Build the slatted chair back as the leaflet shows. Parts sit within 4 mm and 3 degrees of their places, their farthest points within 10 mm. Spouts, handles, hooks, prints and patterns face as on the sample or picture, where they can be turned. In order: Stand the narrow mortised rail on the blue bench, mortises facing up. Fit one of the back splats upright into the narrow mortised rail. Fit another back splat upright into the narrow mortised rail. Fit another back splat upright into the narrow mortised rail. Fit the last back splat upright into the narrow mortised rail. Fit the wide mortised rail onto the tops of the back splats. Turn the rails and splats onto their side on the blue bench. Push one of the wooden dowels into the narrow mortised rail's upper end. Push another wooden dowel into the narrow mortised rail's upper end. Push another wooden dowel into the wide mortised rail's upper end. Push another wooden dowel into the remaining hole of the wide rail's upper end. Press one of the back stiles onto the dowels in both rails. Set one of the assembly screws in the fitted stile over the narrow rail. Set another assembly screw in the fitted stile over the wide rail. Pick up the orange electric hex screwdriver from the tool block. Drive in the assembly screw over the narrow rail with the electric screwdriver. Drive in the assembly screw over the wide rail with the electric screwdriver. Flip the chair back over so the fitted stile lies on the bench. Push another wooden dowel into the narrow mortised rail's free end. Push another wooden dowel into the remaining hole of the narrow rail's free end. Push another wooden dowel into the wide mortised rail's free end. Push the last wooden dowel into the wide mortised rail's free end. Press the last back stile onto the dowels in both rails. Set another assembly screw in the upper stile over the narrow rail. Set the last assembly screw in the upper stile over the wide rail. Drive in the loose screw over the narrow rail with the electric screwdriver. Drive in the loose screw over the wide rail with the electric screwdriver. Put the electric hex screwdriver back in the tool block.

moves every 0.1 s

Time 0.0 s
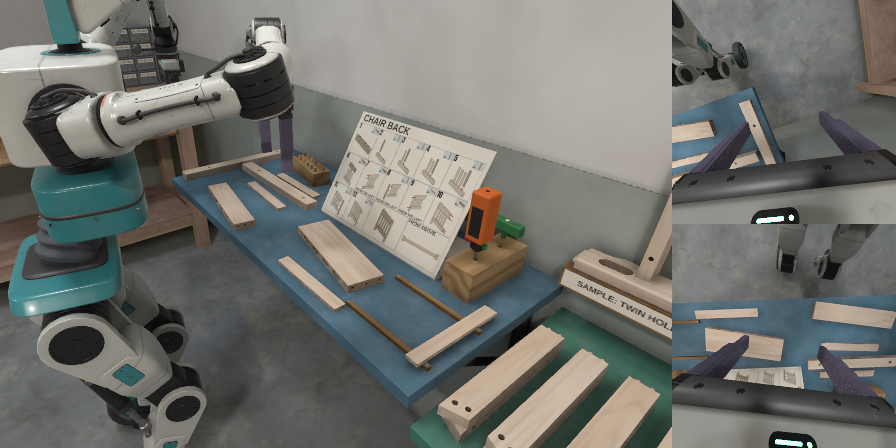C529 R467589484500600500455500589128e473531410 L367595611499600500455500590128e384490548

hold
R500497500 L500497500
R500490500e500491500 L500490500e500491500
R500482500e500482500 L500482500e500482500
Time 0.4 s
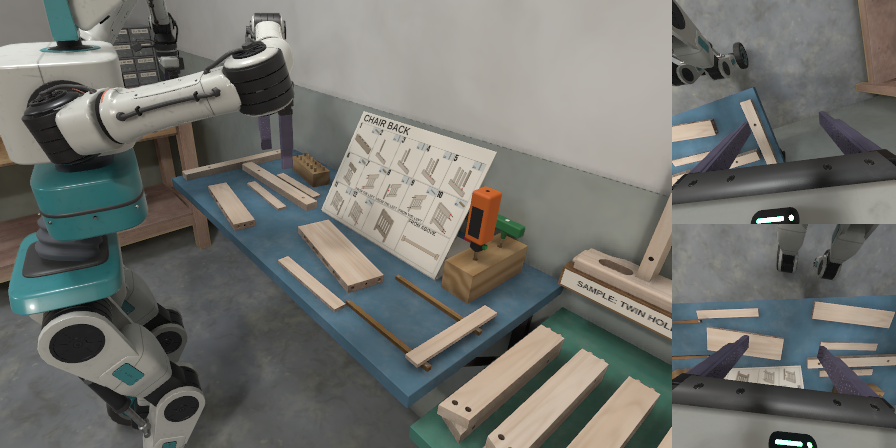C529 R467585484500600500455500589128e473530410 L367591611499600500455500590128e384488548

R500477500e500478500 L500477500e500478499
R500476500e500478500 L500476500e500479498
R500478500e500479500 L500478500e500480499
R500484500e500482500 L500484500e500481502
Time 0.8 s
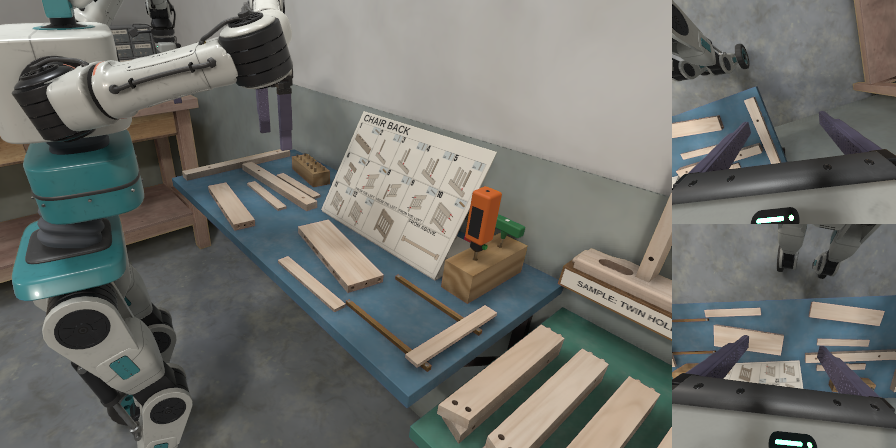C529 R467575484500600500455500589128e473520410 L367581611500600500455500590128e384479547

R500492500e501487500 L500492500e500486503
R500498500
hold
hold
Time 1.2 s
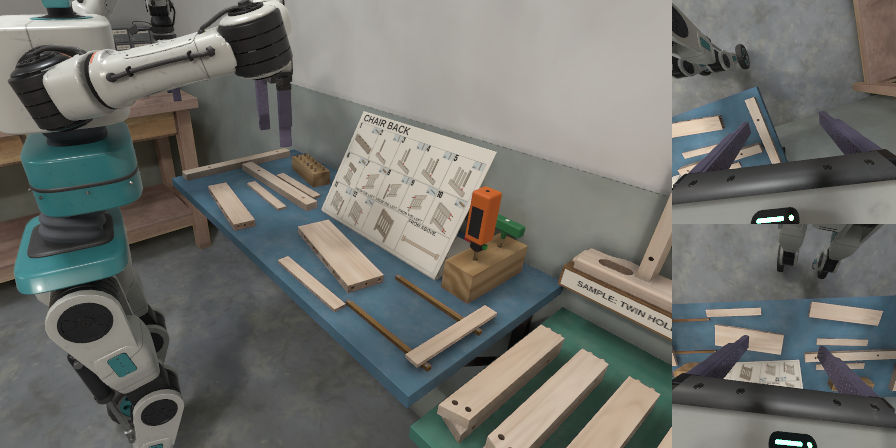C529 R467574484500600500455500589128e473517410 L367581611499600500455500590128e384476548

hold
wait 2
L498500500
L496501499500500501500
L494502499499500502500e505504501
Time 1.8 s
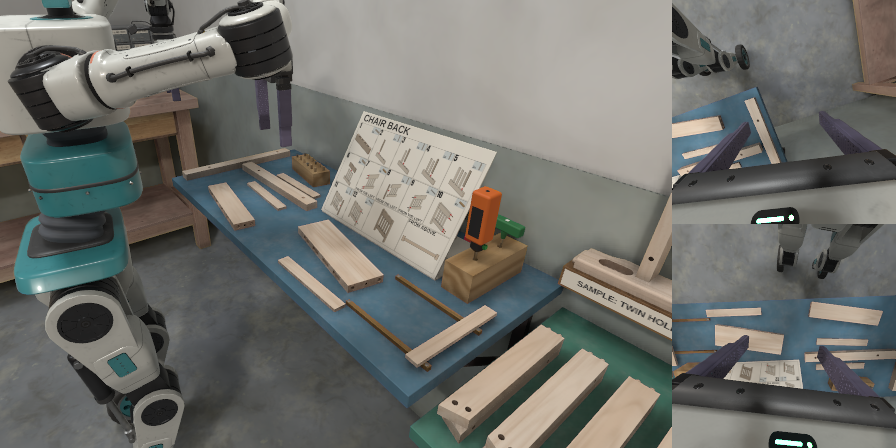C529 R467574484500600500455500589128e473517410 L366581611499600500456499590128e384476548

L492502498499500502500e507506502
L490503498499500502500e507506503
L488504497498500503500e507507504
L486504496498500504500e508508504
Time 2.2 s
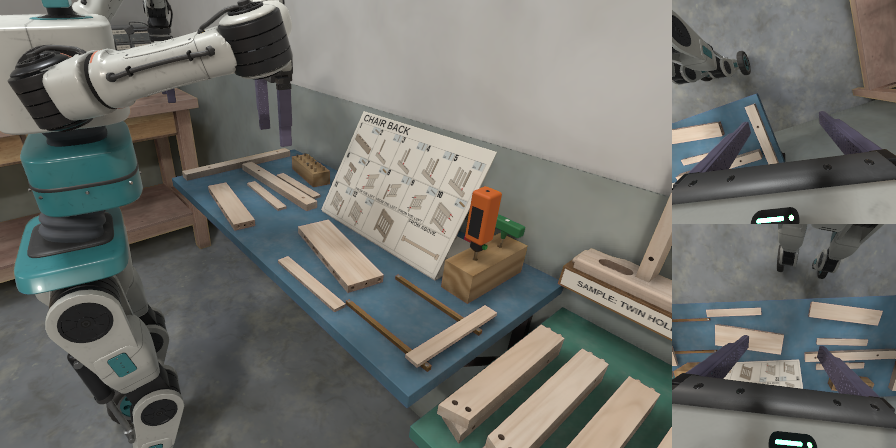C529 R467574484500600500455500589128e473517410 L361582610495600498455500590128e387478549

L484504496498501504500e510510504
L483503496498501504500e511512504
L481503495498500504500e511513504
L479502495498500505500e512515504
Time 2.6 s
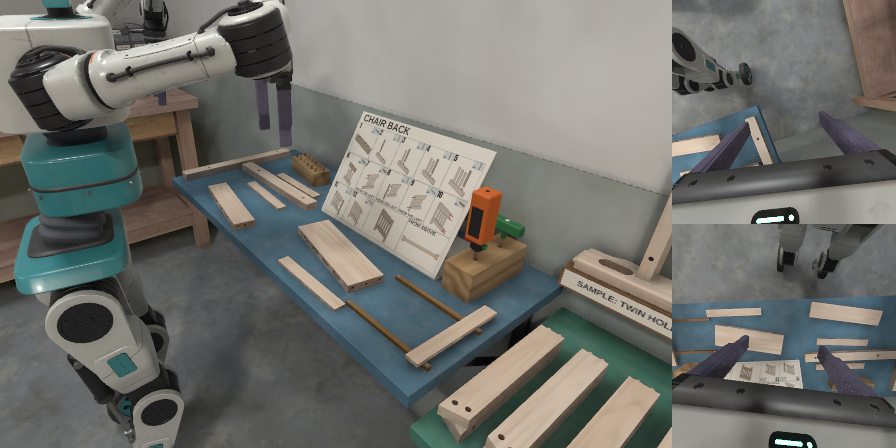C529 R467574484500600500455500589128e473517410 L354583608489599495456500590128e391483551

L479501495498501506500e513517505
L478501494497501506500e514518505
L477500493497501506500e514520506
L476498494498501506500e515522505
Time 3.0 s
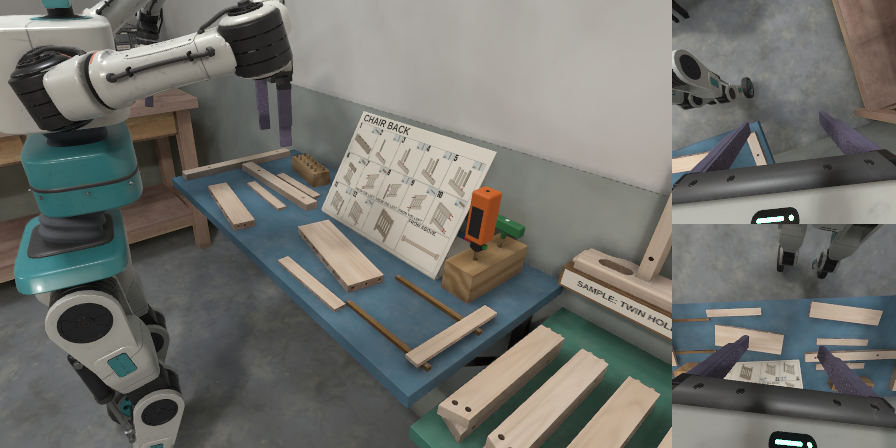C529 R467574484500600500455500589128e473517410 L345584606482598491457500590128e397491553

L476496494498502507500e515524505
L476495494498502507500e515526505
L477493495498503507500e515529504
L478492495499503508500e514531503
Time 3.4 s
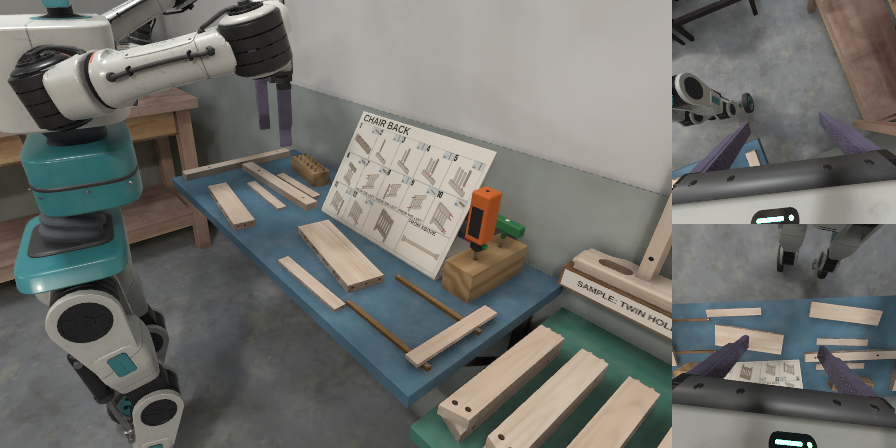C529 R467574484500600500455500589128e473517410 L333581603470595489461498592128e403502556

L479490495499504508500e513532503
L480488496499505508500e512534503
L482486498499506508500e511536502
L485485498499507509500e509538501
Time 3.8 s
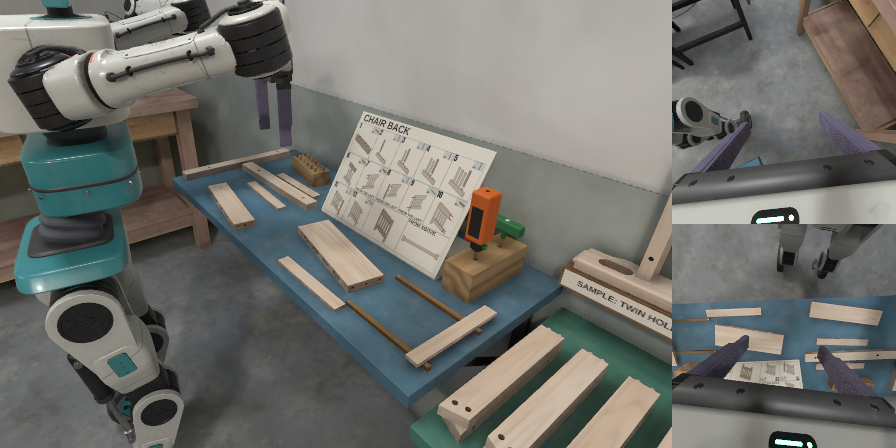C529 R467574484500600500455500589128e473517410 L325576601458590491468495595128e408517557

L488484499499508509500e508541500
L490483501499509509500e506541499
Re500501500 L493483502499511510500e504542498
L497483503498513510500e502545496
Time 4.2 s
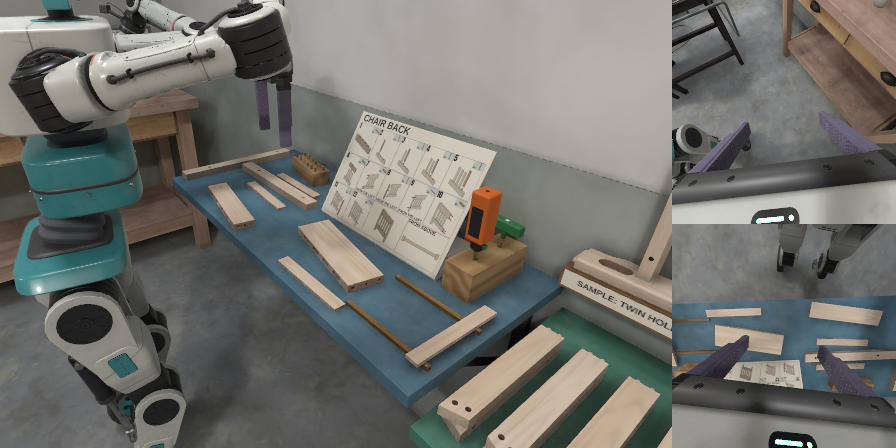C529 R466574484500600500455500589128e473517410 L320570601447585495480493598128e411535556

L501483504498514510500e499545495
L505483506498515511500e496545494
L510482510499516512500e494547491
L515482514500517513500e490547491
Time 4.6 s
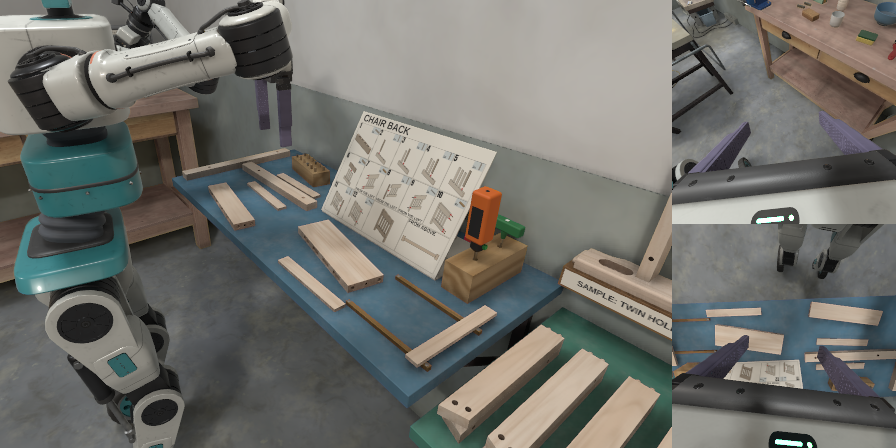C529 R467574484500600500455500589128e473517410 L322562603434575507504494600128e410555553

L522480518503518515500e487546489
L531477523507519516500e485545486
L542475528512519515500e482541487
L552475530516519514500e481537487
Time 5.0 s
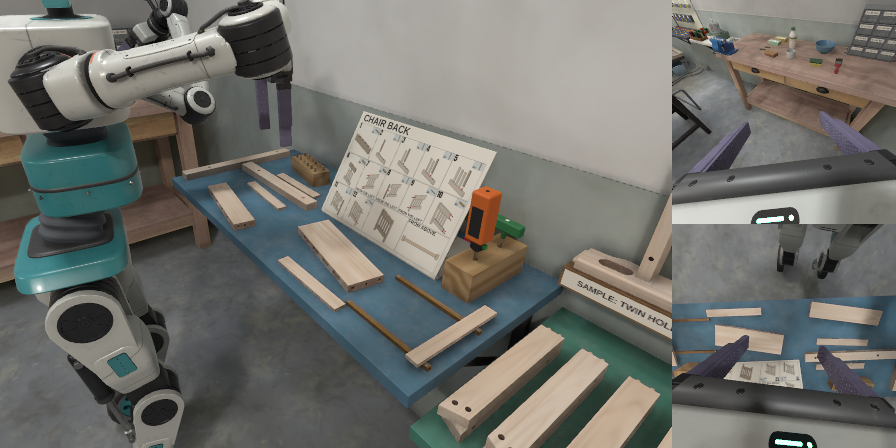C529 R467574484500600500455500589128e473517410 L336551614424553536537490592128e403575548

L563478527518520512500e480534486
L573482523519521509500e479531487
L578487516519522508500e477529489
L578491508517523510500e473529491
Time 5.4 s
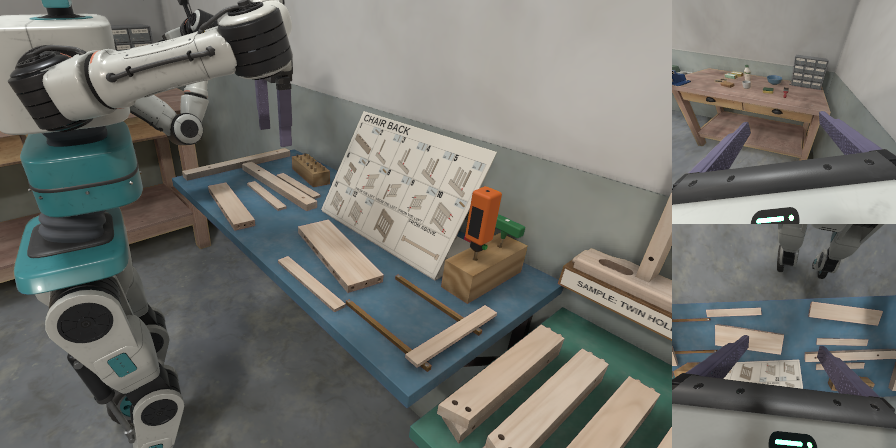C529 R467574484500600500455500589128e473517410 L363543623432530567563477574128e394589542

L573494499514523515500e467527497
L566494492513521522500e460526505
L557494486513518531500e452523513
L548494481514514540500e444519522
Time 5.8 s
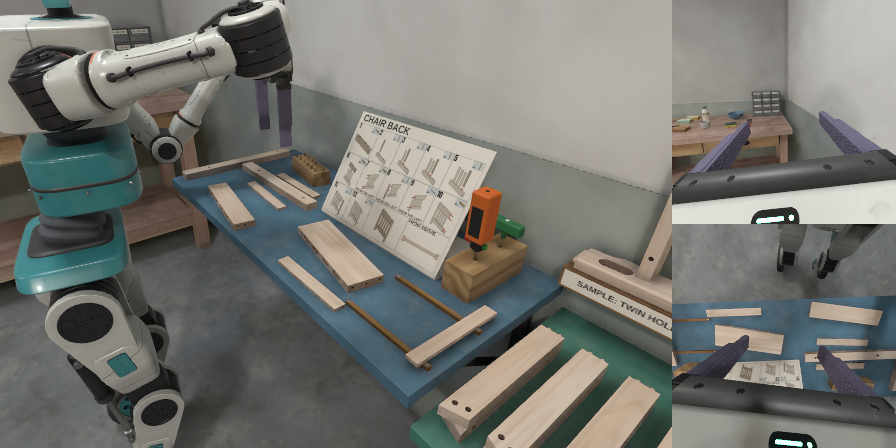C529 R467574484500600500455500589128e473517410 L394541622455497589589487545128e376601543

L542497476515510547500e439512527
L538504471517507550500e438505529
L536512466519506550500e438497530
L538517457524506550500e440490530
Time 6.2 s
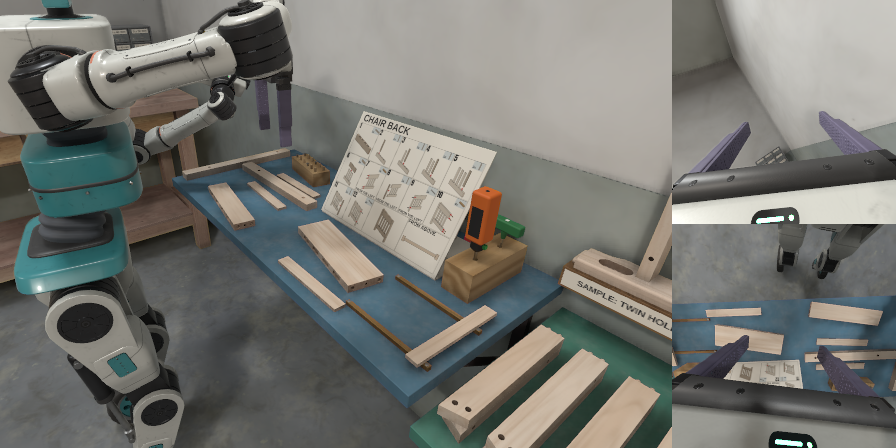C529 R467574484500600500455500589128e473517410 L415544608492450586579550536128e350604555

L545517440533509550500e444483528
L551513419542515544500e453480524
L550506406545520534500e469483518
L544503405543520524500e483488512
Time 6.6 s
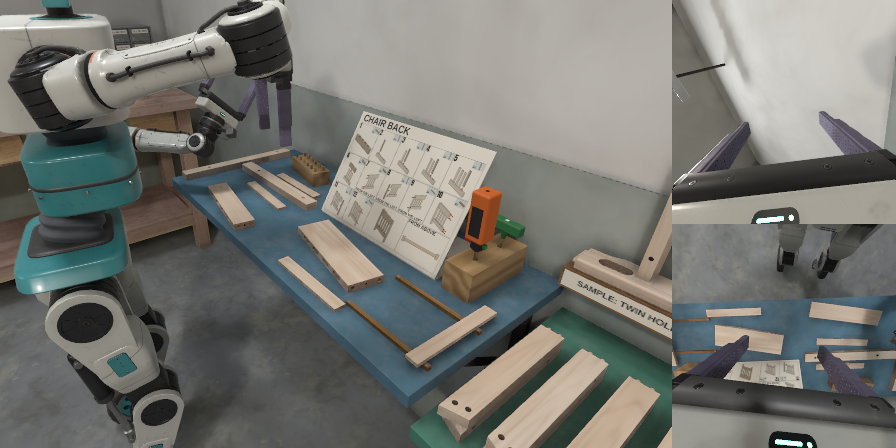C529 R466574484500600500455500589128e473517410 L435550575548424544548565559128e330597564

L536505410541517518500e494491510
L528509418540513514500e499492510
L521512427540509510500e503492511
L515513436542505506500e507491512
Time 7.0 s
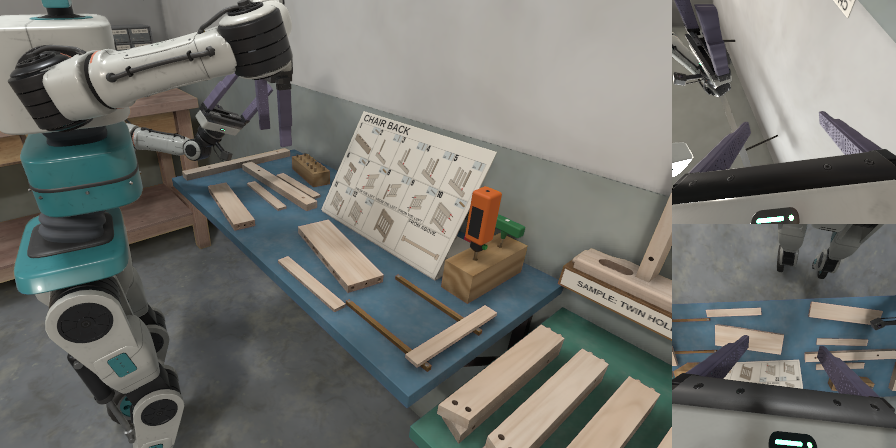C529 R467574484500600500455500589128e473517410 L447554542568427494549540577128e329594567

L509512443543501500500e510490514
L503510450543498493500e513489516
L498508455544498486500e515486518
L492508458545498481500
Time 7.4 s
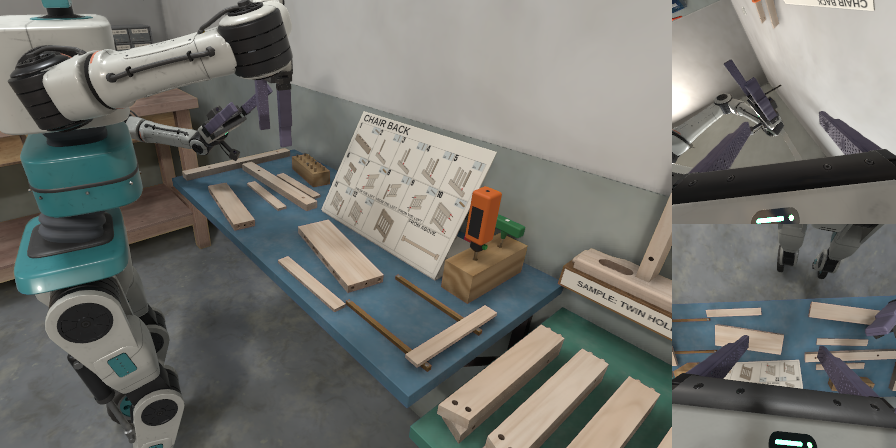C529 R467574484500600500455500589128e473517410 L449560515565444448548477585128e334590572

L486510462544499475500
L482514466543502472500
L480520471542504470500
L479526477541506469500e515477518
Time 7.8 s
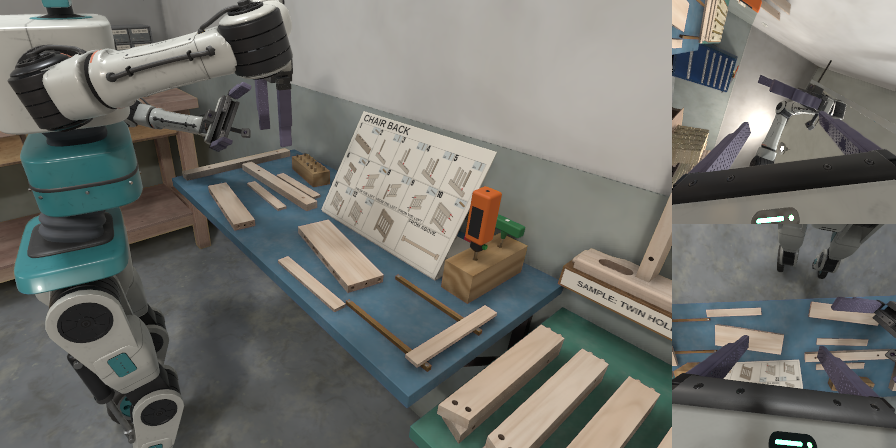C529 R467574484500600500455500589128e473517410 L442567500545467417525415547128e341583580

L479533485539508470500e514476518
L481537494537509471500e511477515
L483540502535510473500e510478513
L485542509534512475500e509478512
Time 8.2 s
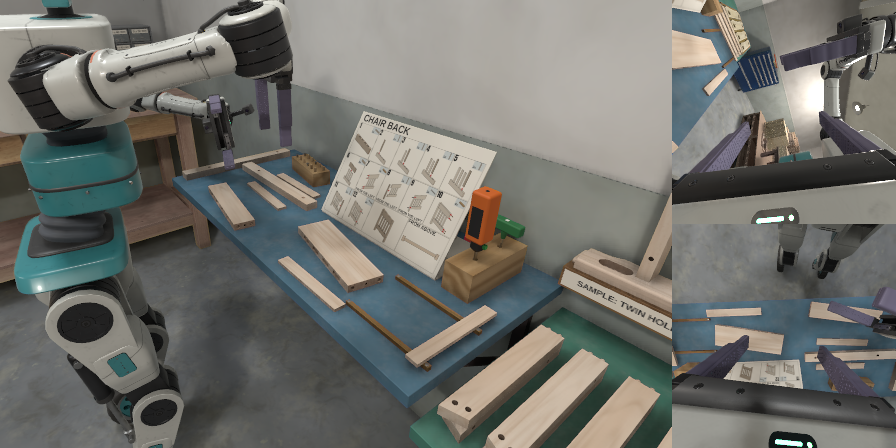C529 R467574484500600500455500589128e473517410 L433583497526504403484402492128e345573586

L487542515533513477500e509480510
L488539520531514480500e508480509
L489535523530515483500e509480508
L490532525529516485500e510481507
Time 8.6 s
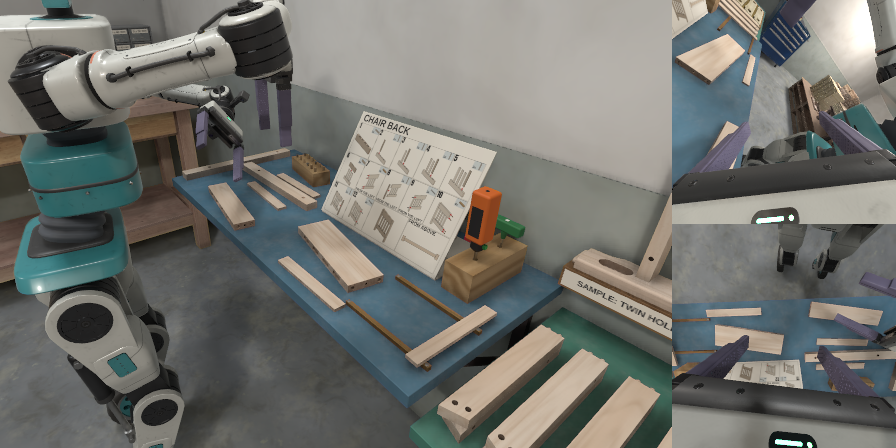C529 R467574484500600500455500589128e473517410 L428598504514539409454421459128e349564591

L490528525527516488500e511483505
L490523524525516491500e512484504
L490517522523515494500e513485503
L491513520522513496500e514486502
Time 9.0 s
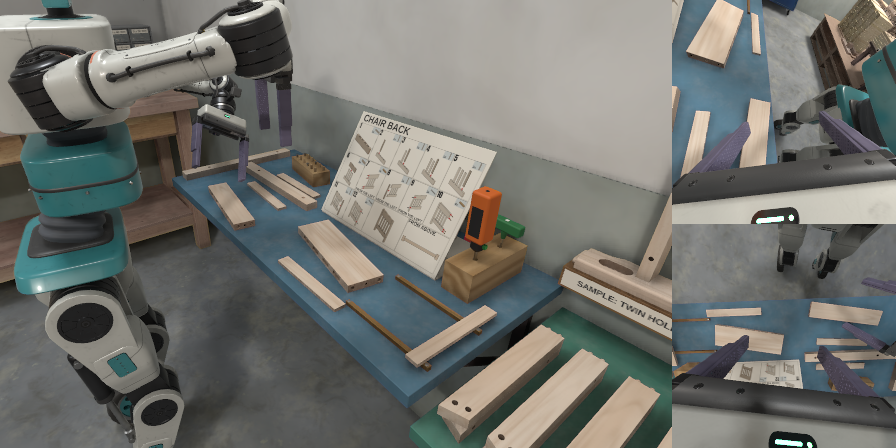C529 R467574484500600500455500589128e473517410 L423610516503574432429454447128e354557592

L492510518521512497500e514486502
L493506517519510498500e514486501
L494503516517509499500e514487500
L495502515516507499500e514488499
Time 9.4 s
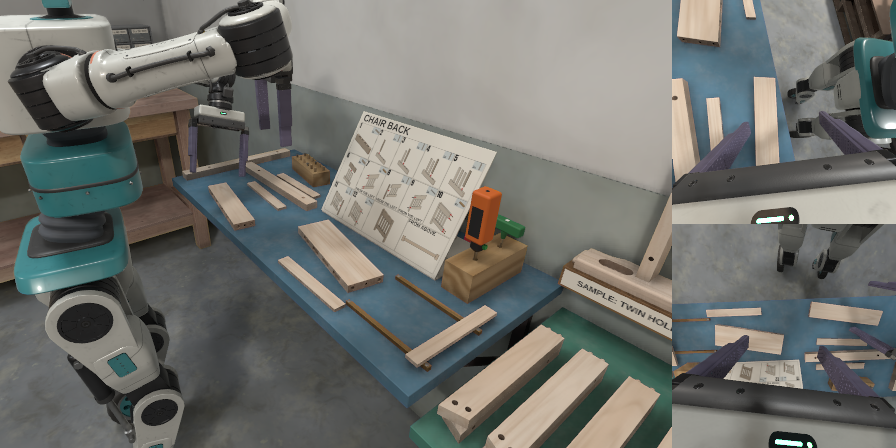C529 R467574484500600500455500589128e473517410 L420613523497590457419472449128e359551593

L496501514516506499500e514487499
L497499513515505499500
L498497513513504498500
L499497512512504498500
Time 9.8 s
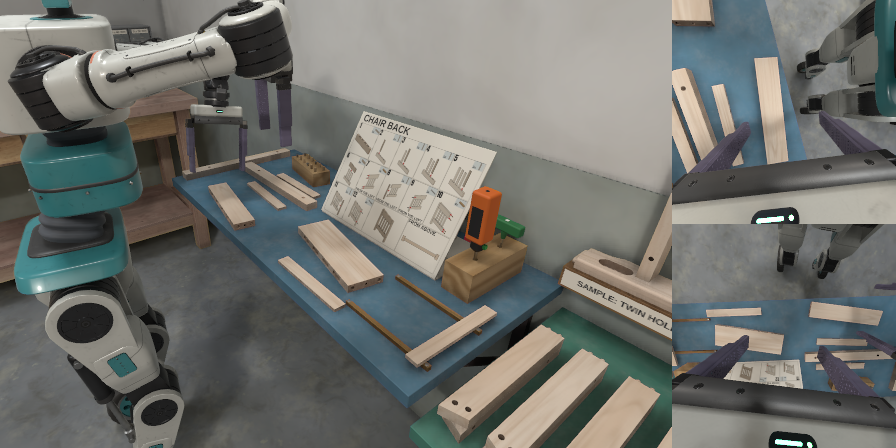C529 R467574484500600500455500589128e473517410 L419613529496597476415484450128e364546593

L500497511511503499500e511490498
L501497510509502499500e508489499
L501496509508502498500e506490499
L500497507507501498500
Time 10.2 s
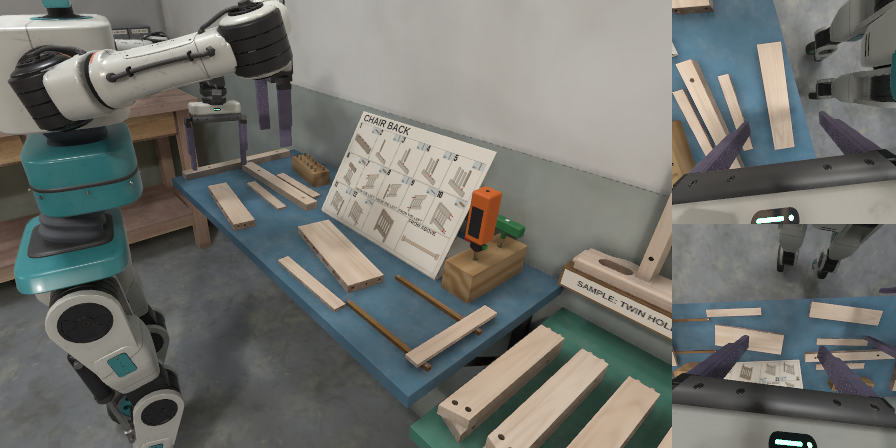C529 R467574484500600500455500589128e473517410 L419612533498600491412494452128e368542592

L500497506505501499500
L501498505504501499500
L501499503
L500499501501500500500
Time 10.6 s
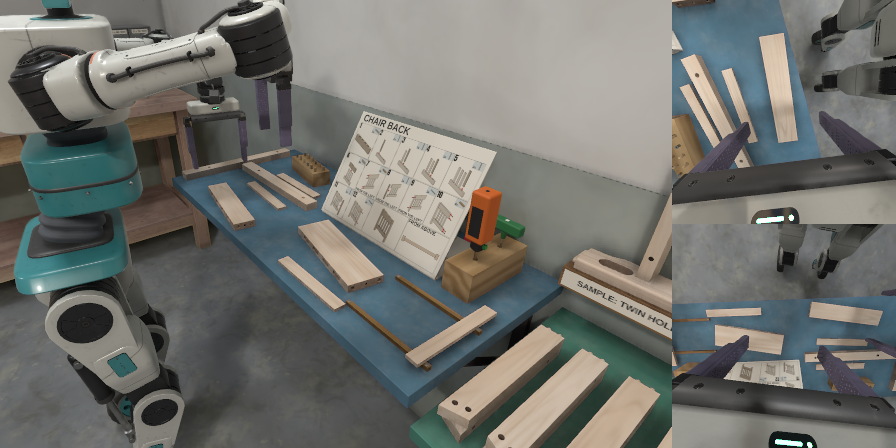C529 R467574484500600500455500589128e473517410 L420611536500600499412500453128e369541592

L500499501501500500500
L500500500
hold
hold
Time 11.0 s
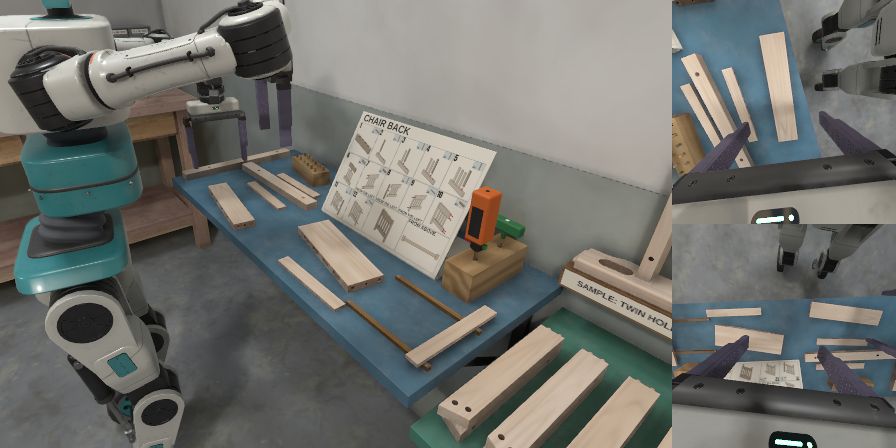C529 R467574484500600500455500589128e473517410 L419611536500600500412500453128e369541592

L500514500500500500460
L500529500500500500460
L500537500500500500460
L500536499
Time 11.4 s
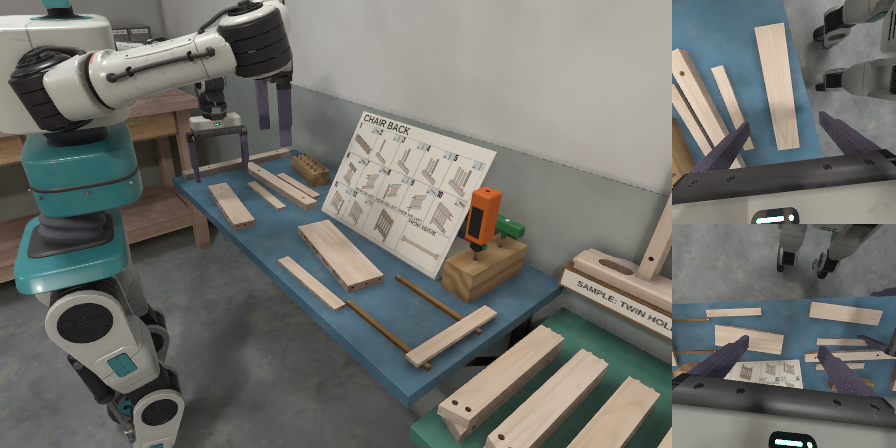C529 R467574484500600500455500589128e473517410 L419621536500600500412500453128e369546591

L500529499
L500521500499500500477
L500511500
hold
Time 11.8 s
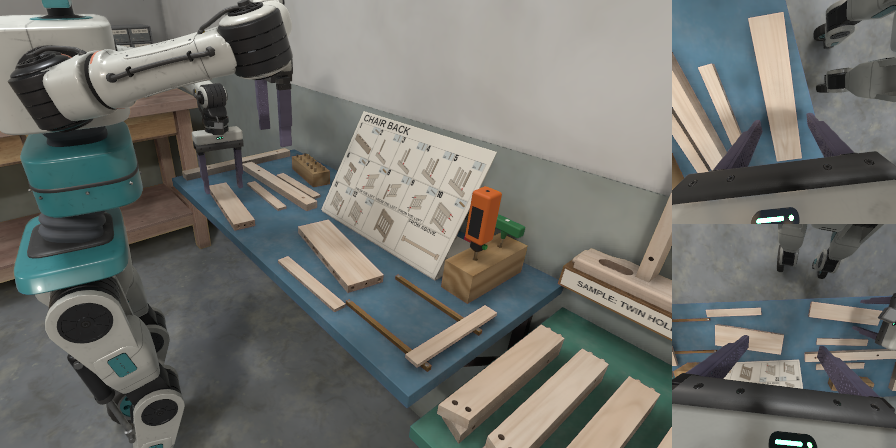C529 R467574484500600500455500589128e473517410 L419631536499600499412499453084e369550590

hold
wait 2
L501511501
L502522501
L501523501501500500500e503508497
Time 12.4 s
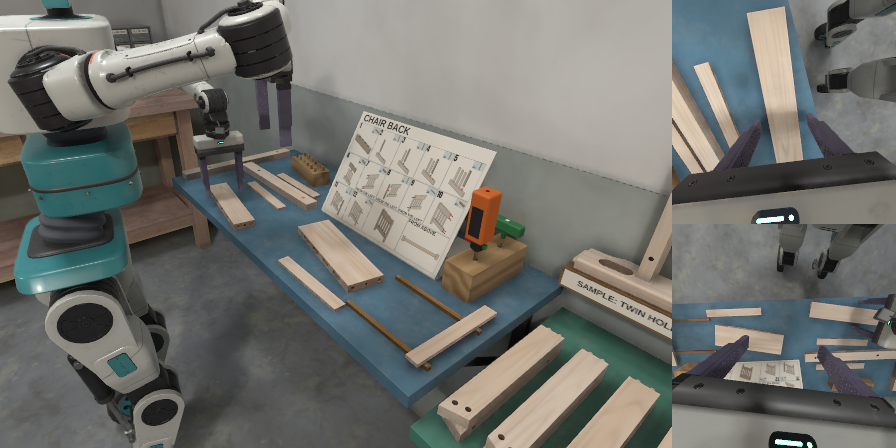C529 R467574484500600500455500589128e473517410 L420635536500600500412499453084e369553590

L501517501e502503499
L500509500
L500503500
hold
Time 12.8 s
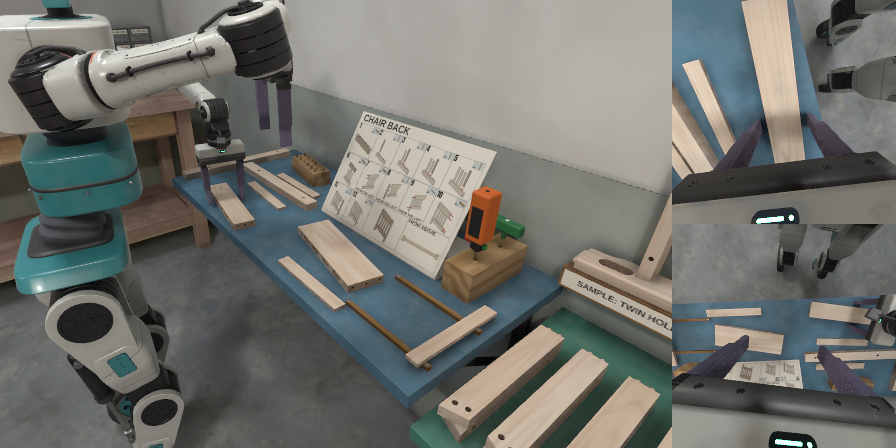C529 R467574484500600500455500589128e473517410 L420640536500600500412500453084e370554589

L500500500500499499460
L500500500500499500460
L500500500500500500460
hold
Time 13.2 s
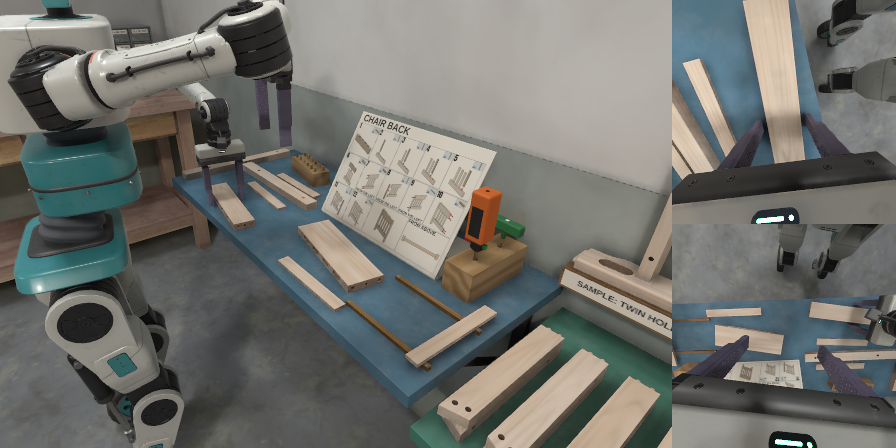C529 R466574484500600500455500589128e473517410 L420640536500600500412500452079e370554589

L500500500500500500460
L500500500500500500490
L500500500500500500490
L500500500500500500490
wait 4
R495504500501505499460 L500485500
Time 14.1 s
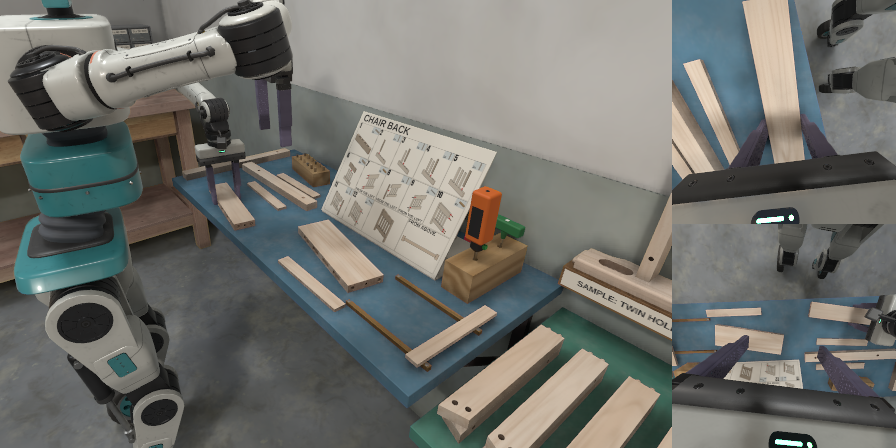C529 R467574484500600500455500589128e473517410 L420640536500600500412500453058e370554589

R489509500502510498460 L500471498498499501500
R484512499503514497460 L502471490493497503500
R482513498503516496500 L503479481488495506500
R482514498504516496460 L505486478485494507500
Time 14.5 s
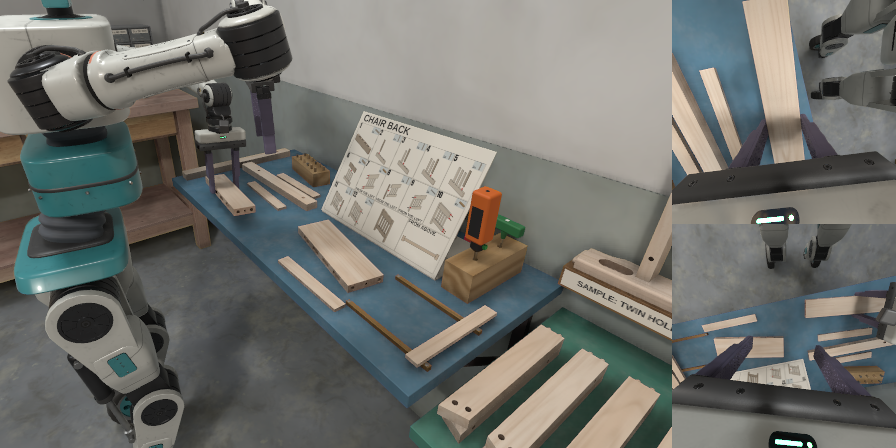C529 R461578484504600503470498595114e473517408 L420630533497600493414494450058e370550590

R482514499504517497460 L507490479485493507500
R481514499504517497466 L507491480485493508500
R480515499505517497500 L507490481485494508500
R481515499505517498500 L508489484485494508500
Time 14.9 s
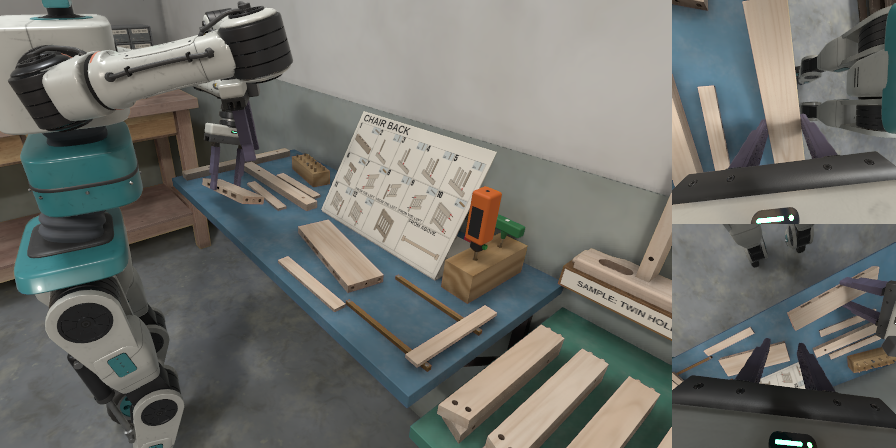C529 R453585483511599507495493600051e473518408 L423626524486594470421471446058e373553588

R481514499505517498500 L509488486485494509500
R481514499506517498500 L509487487485494510500
R481514499506517498500 L510487488486494510500
R483512499505516498500e500499513 L510487488487495510500
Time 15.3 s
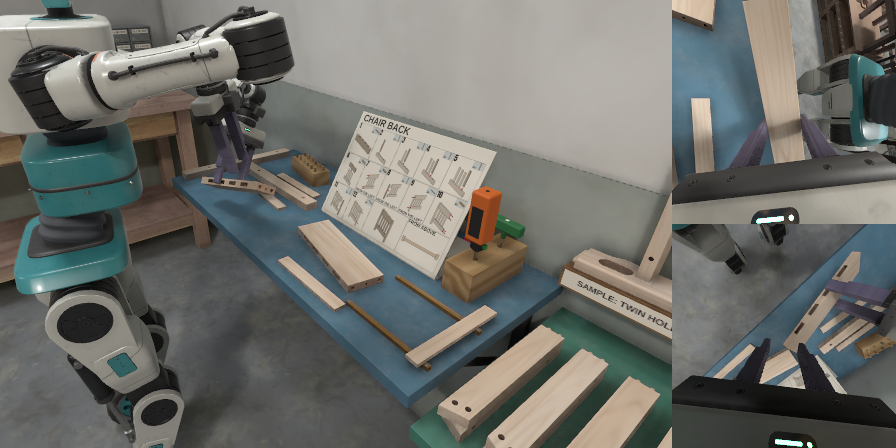C529 R445591482518598512521484597051e474519412 L427620518477582448432448448058e376556586

R485511499505513498500e500499512 L510487488486495510500
R489508499504510499500 L510487488486495510500
R492506499503507500500 L509487486486495511500
R496503499501504500500 L508488483487496512500
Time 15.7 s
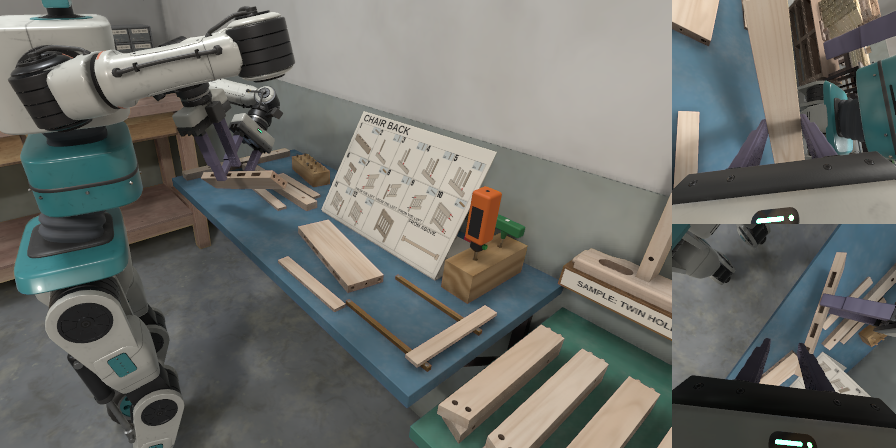C529 R439596482523596515538477590051e473520417 L432614512469562428448425458058e382561581

R499501500 L506489480487497511500
L503491474487497511500
L501492469487497512500
L498494465488498511500
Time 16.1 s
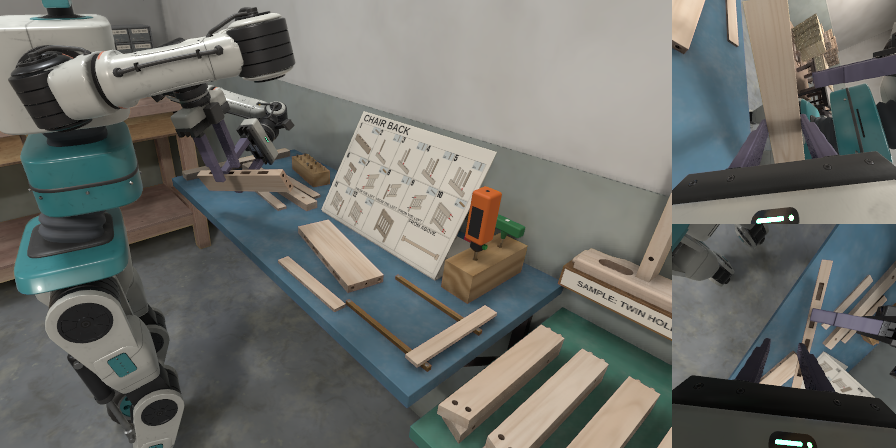C529 R438596482523596515539477589051e473520418 L434610501463540416465410473058e387567574

L496497464489498510500
L496498470492498508500
L496499478494499505500
L498499489
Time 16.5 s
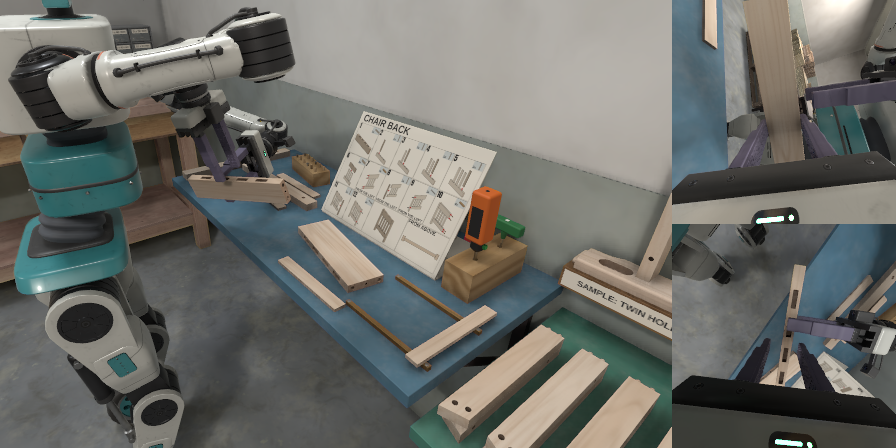C529 R438596482523596515539477589051e473520418 L432609488461525411476404483058e389574568

L499500497
hold
hold
hold
